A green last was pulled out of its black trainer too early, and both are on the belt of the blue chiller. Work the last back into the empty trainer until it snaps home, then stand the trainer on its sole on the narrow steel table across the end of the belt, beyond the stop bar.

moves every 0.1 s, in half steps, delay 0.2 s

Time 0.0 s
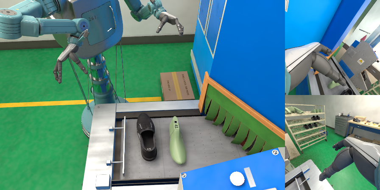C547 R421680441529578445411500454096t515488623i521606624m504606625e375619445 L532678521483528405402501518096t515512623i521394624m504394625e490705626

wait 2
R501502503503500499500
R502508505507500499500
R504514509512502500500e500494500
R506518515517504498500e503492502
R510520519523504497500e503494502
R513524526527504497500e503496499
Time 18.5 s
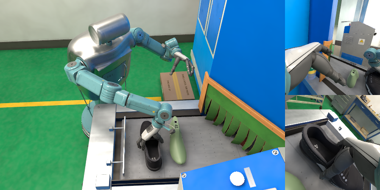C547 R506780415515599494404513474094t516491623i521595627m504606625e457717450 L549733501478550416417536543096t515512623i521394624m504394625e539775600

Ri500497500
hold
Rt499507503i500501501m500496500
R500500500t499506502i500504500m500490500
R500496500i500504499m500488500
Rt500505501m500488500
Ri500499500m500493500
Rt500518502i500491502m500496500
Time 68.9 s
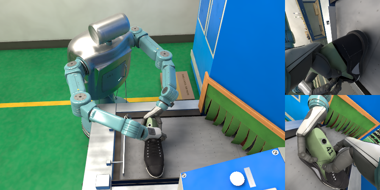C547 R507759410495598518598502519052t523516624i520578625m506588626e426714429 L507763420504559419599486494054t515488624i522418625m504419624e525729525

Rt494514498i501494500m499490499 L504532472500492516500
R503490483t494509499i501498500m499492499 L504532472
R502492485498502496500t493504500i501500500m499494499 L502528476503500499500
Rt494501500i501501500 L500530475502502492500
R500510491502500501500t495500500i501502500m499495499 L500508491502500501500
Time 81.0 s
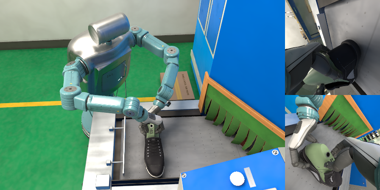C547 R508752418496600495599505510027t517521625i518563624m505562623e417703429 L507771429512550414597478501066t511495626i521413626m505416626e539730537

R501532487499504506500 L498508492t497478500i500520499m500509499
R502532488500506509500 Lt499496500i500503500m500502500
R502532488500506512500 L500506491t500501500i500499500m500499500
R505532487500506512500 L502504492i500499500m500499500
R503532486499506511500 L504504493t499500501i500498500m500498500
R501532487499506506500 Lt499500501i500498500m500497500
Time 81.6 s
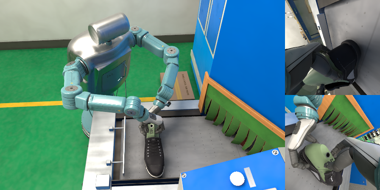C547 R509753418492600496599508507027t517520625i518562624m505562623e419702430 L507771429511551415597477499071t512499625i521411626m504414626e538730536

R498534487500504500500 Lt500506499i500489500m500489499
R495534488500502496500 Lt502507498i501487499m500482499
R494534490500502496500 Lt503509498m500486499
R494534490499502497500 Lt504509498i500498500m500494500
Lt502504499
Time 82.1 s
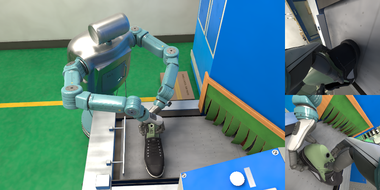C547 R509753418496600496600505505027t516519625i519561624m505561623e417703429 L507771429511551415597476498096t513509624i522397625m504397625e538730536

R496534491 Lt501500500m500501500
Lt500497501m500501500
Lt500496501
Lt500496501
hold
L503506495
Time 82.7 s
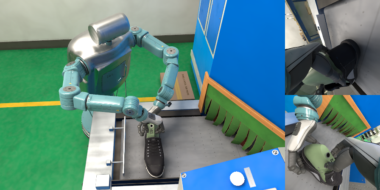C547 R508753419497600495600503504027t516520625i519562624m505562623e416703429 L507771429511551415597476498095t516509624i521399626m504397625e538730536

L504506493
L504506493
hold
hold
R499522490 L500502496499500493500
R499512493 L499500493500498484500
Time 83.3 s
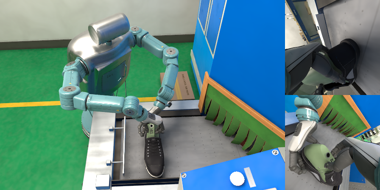C547 R508753419497600495600503504027t516520625i519562624m505562623e416703429 L507772428511551415597476498095t516508624i521399626m504397625e537730535

R499506493e503494502 L500498491500498479500
R500504496 L499498493502500480500e488462489
R500502496 L499500497501500489500
Lt499500500
hold
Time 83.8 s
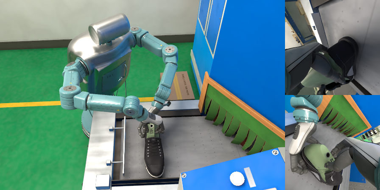C547 R508752418496600496600505504027t516521625i518562624m505562624e416701429 L507771427519549415592462499095t516509624i521399626m504398625e536723533

Li500498499
L499502497
Li500497499
Lt500498501i500496499m500506500
R500502496 L498500499m500511500
R500500496 Lm500512500
L494502499t499499500m500512500
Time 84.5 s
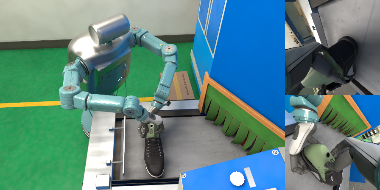C547 R508752418496600496600505504027t516521625i518562624m505562624e416701429 L508771427519549415593462499095t515509624i521398625m504401625e536723533

R501498494 Lt499499500m500512500
R501496494 L494502499t499494502i500503501m499500500
Lt500478503i500512503m500503499
R501496494 Lt501460502i499524504m500508498
R504494493 L496502495502502497500t502450498i499530503m501517498
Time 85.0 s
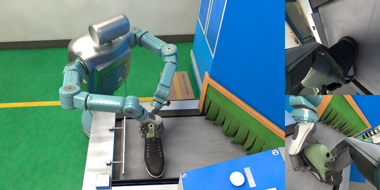C547 R508752418495600496600505505027t515521625i518562624m505562624e416701429 L507770427518549415593462498085t516505625i521400626m504410625e536723533

R504494493 L497502494506508494500t500458497i499529502m501519497
R504496493 L499502490507512492500t499463497
R505498491 L497502489507514492500t497464497
R504502493t505548479m500488494 L495504488507512495500t495464497i501528501
R501510494 L495506488508510498500t493464497i501528501
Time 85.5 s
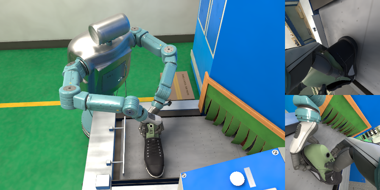C547 R508752418496600496600505504026t516521625i518562624m505562624e416702429 L507770426514551415592461492069t520493626i520405627m504413625e534724532

R501516494 L495508488506508501500t497461496i500526501m501513498
R501520494 L496510486506506506500
R499524493 L498510487506506510500
R498526492 L496510486505506512500
R499528490 L496512486506504510500
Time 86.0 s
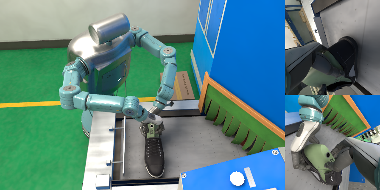C547 R509752418497600495600504504027t516521625i518562624m505562623e416702429 L508770426510554416593465488067t522492627i520407627m504413626e533727531

L496510486i500524501
hold
hold
R499514493t502527493i501486495m500494498 L496510486
R500504496t500501500i500499500m500499500 L498510487
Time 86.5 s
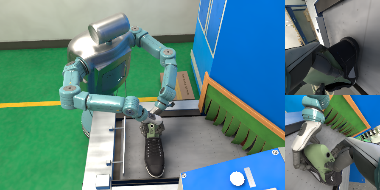C547 R509752418497600495600503504027t516521625i518562624m505562623e416702429 L508770427507555417594469488066t519492627i520407628m505414626e533729531

R501504494t500499500i500501500m500501500
R499504493502500501500t500499500i500501500m500502500 L500510488
R499506493t500499500i500502500m500503500
R499508493t500498499i499502500m500503500
R501508494503500499500t500494499i500510500m500510501
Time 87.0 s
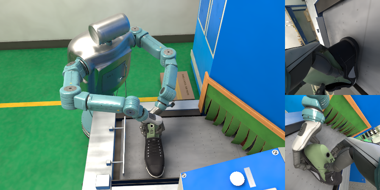C547 R508752418496600496600505504032t516518625i519565625m505564624e416702429 L508770426507555417594470488066t519492627i520407628m505414626e533729531

R501508494t500492499i501518500m500515501
R501506494504500500500t500490500i502522500m500519501
R501508494t500488500i502519500m500519501
R499508493503500499500t500485500i502516500m499519500
R500508491503500499500t500484500i501512501m499519500
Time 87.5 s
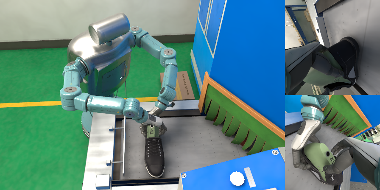C547 R509754417496600498600505504065t516507624i520589625m505585625e417704429 L508770426507555417594470488066t519492627i520407628m505414626e533729531

R500508491t500486499i501509500m500515500
R501510494504498500500i500507499m500509500
R501510494
R500512491504500500500
R501512489505500498500
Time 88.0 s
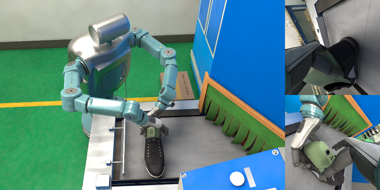C547 R508755416496600501600504505096t515489623i521604625m504606625e417706428 L508770426507555417594470488066t519492627i520407628m505414626e533729531

R500512491505500498500
R500514488505500498500
R500514488507500499500
R501516487507498499500
R501520487509498500500
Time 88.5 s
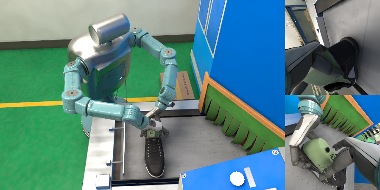C547 R509758414497600506600503505096t515488623i521605624m504606625e418709428 L508770426507555417594470488066t519492627i520407628m505414626e533729531

R500524484510498499500
R501526482513498498500e512518500
R502526480513498498500
R500528479512498500500
R500526479512500500500
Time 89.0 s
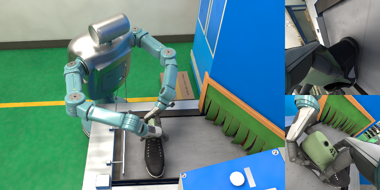C547 R509763411498599516600501508096t515488623i521605624m504606625e421714427 L508770426507555417594470488066t519492627i520407628m505414626e533729531

R501524482512500500500
R502518485508498498500
R500516488505498498500
hold
hold
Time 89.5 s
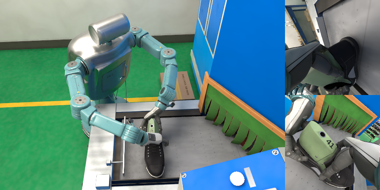C547 R509767408499597523600499509096t515488623i521605624m504606625e425719428 L508770426507555417594470488066t519492627i520407628m505414626e533729531

hold
Rt500505501i500495501m500494500
R501504498t500510501i500489501m500489500
Rt500513501i500488501m500488500
Rt500513500i500489500m500488500
Rt499511500i500489500m500488500
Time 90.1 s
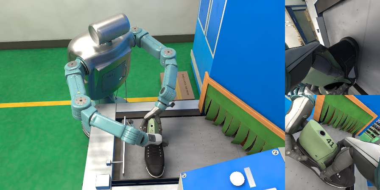C547 R509768408498597523600500509080t516499625i521594626m504595625e425719428 L508770426507555417594470488066t519492627i520407628m505414626e533729531

Rt500507501i500497500m500498500
Rt500524500i500487501m500496500
Rt502541494i500477499m500492499
Rt502546491i499472497m500488498
Rt503547488i499467495m500486498
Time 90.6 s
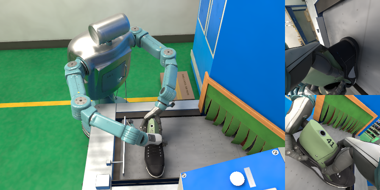C547 R508768408498597523600500509065t516507625i521588626m504585625e425719428 L508770426507555417594470488066t519492627i520407628m505414626e533729531

Rt502544489i499469495m500487498
R502504497503500499500t501540491i499474497m500489498
Rt501534494i499478498m500491498
Rt500528497i499483499m500494499
R503502495
R502498492t501533495i499479498m501492499 L498510487503504499500
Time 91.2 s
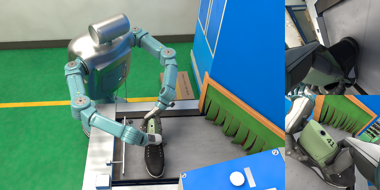C547 R508768408499597524600499508061t516508624i521586625m504584624e424719428 L508770426507555417594470487066t519492627i520407628m505414626e533729531

R503494490500500500500t501534495i499478498 L497510489504504498500
R502490488t500536494i499477498m501491499 L497510489505504496500
R502484488t500537494i499477498m500491499 L495510488507504495500
R502480485 L496510486507506495500
R503478483 L496512486507508495500
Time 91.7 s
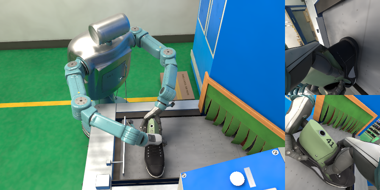C547 R508767408498597524600500509061t517508624i521585625m505583625e425719428 L508770426508556418594468487066t520492627i520407627m504414626e532727530

R504476481 L496516486508508493500
R503476479 L496518486508508493500
R503474479t500536494i499478498 L497520485508508493500
R504474477 L497522485508506493500
Rt498535494i499479498m500492499 L494524485507506492500
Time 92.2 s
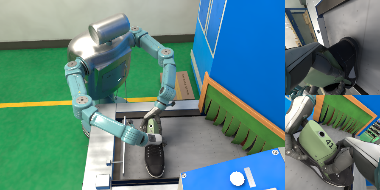C547 R508766407498597524600500509061t520508624i522585625m505583625e426719429 L508768426507559420592466483065t520492627i519409628m504415625e529726527

hold
Rt496534495i499480499
hold
Rt497525497i499485499m499495499 L496526486504504498500
Rt499509500i499495500m500498500
Rt499500500i500501500m500501500 L498526487
Rt499500500m500502500 L498524487
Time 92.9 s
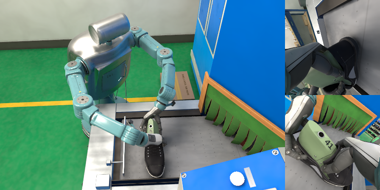C547 R508765407497597524600500509062t523507624i522585625m505583625e427719429 L508768426507560420592465482065t520492627i519409628m504415625e528725526

Rt498502500i500502500m499501500 L499520486
Rt498503500i500501500m499499499
hold
Rt491508501i499495501m498498500
R501494487t491514500i499491500m498495499
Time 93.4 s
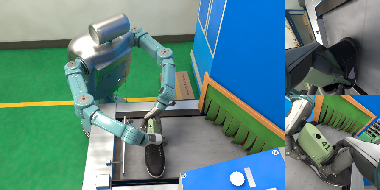C547 R509764406497597524600500510072t525502624i522588625m506590626e428718429 L508769426507560420591464481065t519492627i520409628m504415625e528726527

R500496488t494513500i499492500 Lt499471498i500517501m500508499
R502504497t500505500i500499500m500498500 L500516488t499490501i500506501m500503500
R502512504t503499500i501503500m501501500 L500514491503502499500t500501500i500499500m500499500
R501518507501502498500i501503500 L501510494502500501500t500501500i500499500m500499500
R499522506 L503504495502498501500t499501500i501500500m500498500
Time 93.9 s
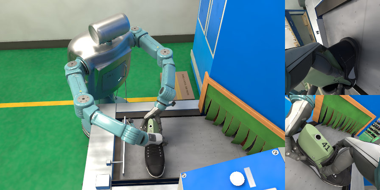C547 R509764407498597524600500509072t522502624i522587625m506591626e427718429 L508769426507560420591464481068t520494627i520407628m504415625e529726527

R498518503 L502502497t499500501i500500501m500498500
R498512503m500498500 L499504497t497504500i500498500m500494500
L499504497t495508498i500494498m501488500
R500504500 Lt494509497i501494498m501486500
Lt493511497i501493498
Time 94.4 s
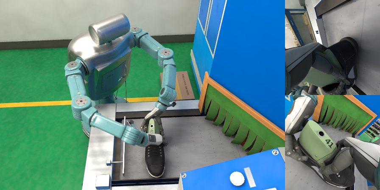C547 R509768408499597524600499508075t525500624i523590625m507590626e425720428 L509770426507560421592465482084t520503626i520400626m504407625e529726527

Ri499498500 L500500500500500500500t497506498m500496500
Lt500501500i500499500
Lt501497501i500502501
Ri499498500 L500502500i500504501
hold
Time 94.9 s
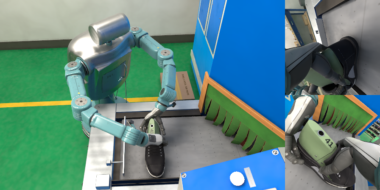C547 R509768408498597524600500508074t525500624i522590625m507590626e425720428 L509770425507560421592465482096t514511623i521394624m504398625e529726527

L499500502
L501500503
Ri500498501
Li501497499
hold
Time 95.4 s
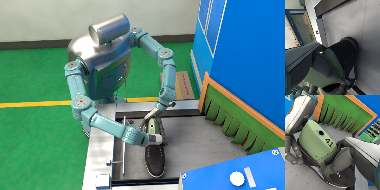C547 R509768408498597524600499508074t525500624i522590625m507590626e425720428 L509770426508560421592465482094t515508624i521400626m504398625e529726527

Ri500497500
Rt490508500i499497500m498495499 L500502500498498503500i501497498e504496505
Ri499498500 L502506501497492514500
Rm498496500 L501510503496488523500i501496498
Rt499512501i499489501m499498500 L499514502495488525500i500496498
Rt502524498i499480499m500493499 L500512500495488525500i500495497
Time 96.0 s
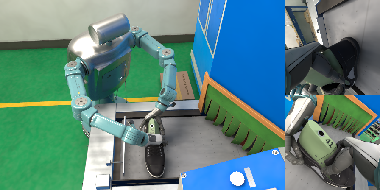C547 R509768408498597524600500508067t517506624i522590625m504586625e425720428 L509772426506559420596475489094t515508624i522400626m504398625e531728529

Rt502531496i499476498m500491498 L500512500495486525500i500496498
Rt502528497i499480499m500492499 L500512500494486527500i500498499
Rt502521499i499485500m500495500 L499512502494486527500
Rt501514500i499490501m500498500 L499510502497488521500
Rt501510501i499493501m500499500 L500506500499494511500
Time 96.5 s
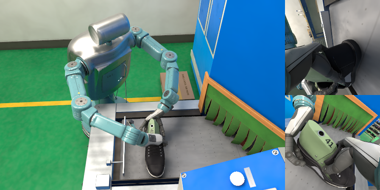C547 R509768408498597524600500508063t518508624i522586625m504584625e425720428 L509775426503556418600498502093t515508624i521402626m504398625e535737534

Rt501507501i499494501m499500500 Li500496499
Rt501509500i499492500m500499500
Rt502516500i499487500m500497500
Rt503525498i499482499m500494499
hold
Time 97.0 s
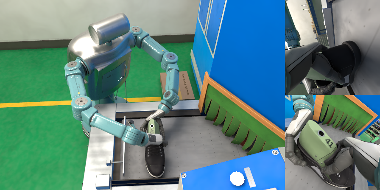C547 R509768408498597524600500509063t519507624i522586625m504584625e425720428 L509775426503556417600501504095t515508624i521398625m504398625e536739535

Rt502521499i499485500 L497498498
Rt502517499i499488500m500497500
Rt502513500i499490500m500498500
Rt502511500i499491500
Rt502510500i499492500m500499500
Rt502512500i499491501 Lt500498501m500502500
R498502499500502500500t502519499i499487500m500496500 L498500496i500506500m500507500
Rt502520499i499486500 L499500493504500500500i500510500m500512500
Rt503522499i498484500m500495500 L498500492t500499501i500510500m500512500
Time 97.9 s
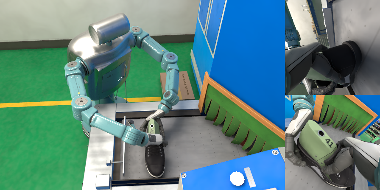C547 R509768408498597524600500509064t519507624i522587625m504585625e425720428 L509775426502556417600501504096t515509624i521398626m504399625e536739535

R499500497t503520499i498486500 L498500492503500499500i500509499m500512500
Rt503518499i499487500 Li500510500m500511500
R499498497t503517499m500496499 Lt499499500i500504500m499500500
Ri499488500 Lt499482503i500506500m500504499
Rt503516500m500497500 Lt500462503i499517499m500509498
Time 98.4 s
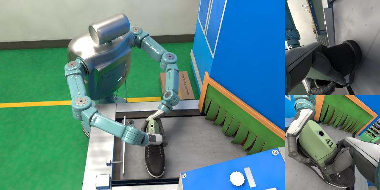C547 R509768408498597524600500509063t519508624i521587625m504584625e425720428 L508775426502558418600501503083t516511624i521413625m504413626e534738533

R500494496t503515500 L498502495503498499500t501449499i499528496m500517497
R500492496i498489500 L498504495t501457498i499530496m500518497
R501490494t504517499i498488500 L499506493503498499500t501462497m500520496
R502488492t504519499 Li500531495
R501486489 L500508491504498498500
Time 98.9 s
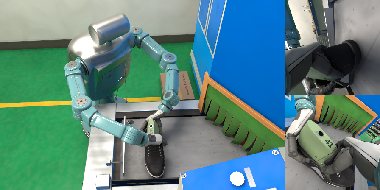C547 R509768408498597524600500509063t519507624i521586625m504584625e425720428 L508775425501559419600502503068t516495626i521412626m504411625e534738533

R502482488 L500510491
R503480486t501517499 L501512489505498498500
R503480486t500516500i499490500 L501516489
R503478483 L501516489507498499500t502460496i499529496m501517497
R503478483t494515500m500498500 L502518488507498499500
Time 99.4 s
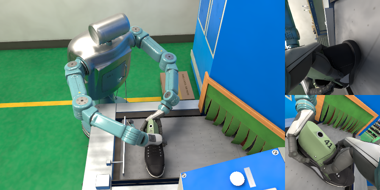C547 R509767408497597524600501509063t522507624i521585625m504584625e426720429 L508774425501560420600501503068t515495626i521413626m504411625e533737532

Rt494518499i499489500m500497499
Rt494521499i499487500m500496499
Rt495523498i499486500m499495499
Rt495524498
hold
Rt495523498 L501520487509500500500
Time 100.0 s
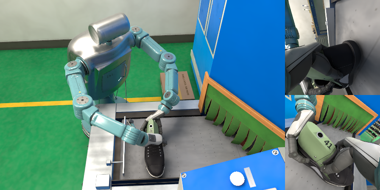C547 R508766408496597524600501509063t522506624i521585625m505584625e427719429 L508774425501561421600502503068t515495626i520412626m504411625e532737531

R503480483 L501520487512500502500
L500520484514498503500
R503484483 L502522485514498503500
Rt495521499i499487500 L502524485515500506500
L503524483517500507500
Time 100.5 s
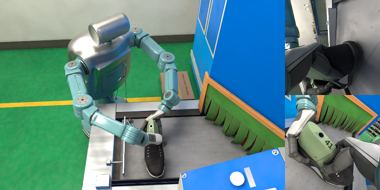C547 R508766407497597524600501509063t521507624i521586625m505584625e427719429 L508774425500565424600504503068t513495626i520413626m503411625e530736530

L503526483519500504500
L501526482518500501500
Rt497522498 L500528484517502503500
R499510493502500501500 L499508493502500501500t506460497
hold
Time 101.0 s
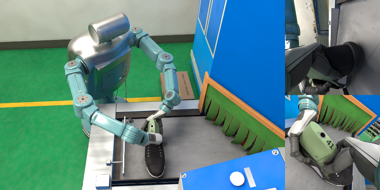C547 R509765407497597524600501508063t520508625i520587625m504585625e427719429 L509773425499568427600506503068t510495626i520412626m504410625e528735527

Ri500484499
R497500494 L499506493
R499500493
Rt498527497i500481499m500492499 L501508494504500500500
R499504497497500498500t500542490i500471496m500486497 L500510496500500500500
